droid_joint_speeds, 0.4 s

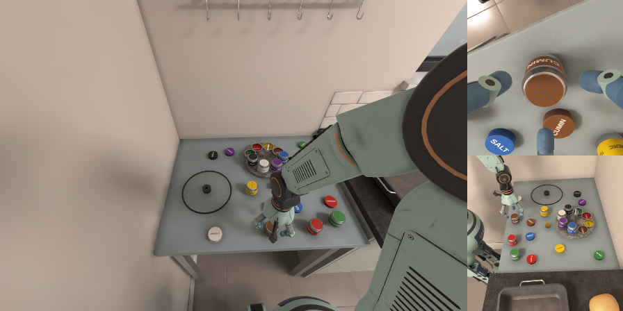R joints -12 11 141 -4 22 -22, 287 62 79, 0 -1 -100, 79 61 0, 69, tips 0 -42 147, 37 21 147, -37 22 147. Torso joints 300. Base. Camera 49 207 692, 68 -2 -74, -3 -100 0

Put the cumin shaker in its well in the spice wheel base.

[0.01, 0.27, 0.03, -0.08, -0.29, 0.08, 0.79, 0.000, 0.041, -0.011, -0.047, -0.026, -0.017, 0.045, -0.026, -0.017, 0.000, 0.000, 0.000, 0.000]
